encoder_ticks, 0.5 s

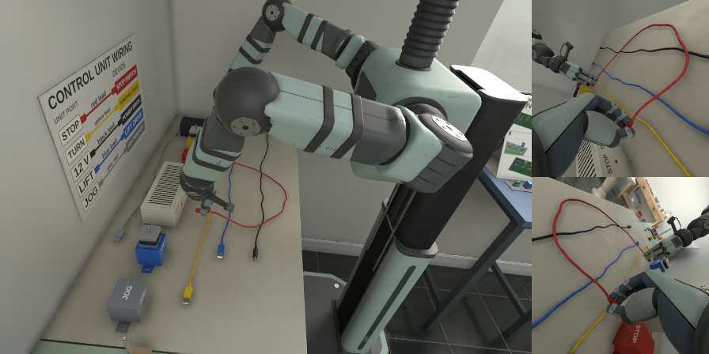R joints 111 26 3 91 -25 -30 -111, 468 -218 48, 11 -1 -99, -13 99 -2, 5, tips 13 29 104, 20 46 105, 6 48 105, -9 36 47. L joints 108 9 22 95 -13 -13 -98, 465 34 51, 13 1 -99, 11 99 2, 5, tips 13 -28 105, 19 -45 105, 5 -46 106, -8 -36 47. Torso joints 778. Base. Camera 339 646 660, -3 -79 -61, -99 -5 11
3315,2343,2078,3085,1759,1712,785,5,13,29,104,20,46,105,6,48,105,-9,36,47,3281,2155,2297,3134,1900,1904,933,5,13,-28,105,19,-45,105,5,-46,106,-8,-36,47,778,0,0,2048

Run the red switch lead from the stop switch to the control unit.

3287,2345,2099,3056,1763,1745,812,0,15,46,98,18,37,101,5,39,101,-9,36,47,3245,2148,2284,3051,1878,1823,900,0,14,-46,98,18,-37,101,4,-35,101,-8,-36,47,778,0,0,2048
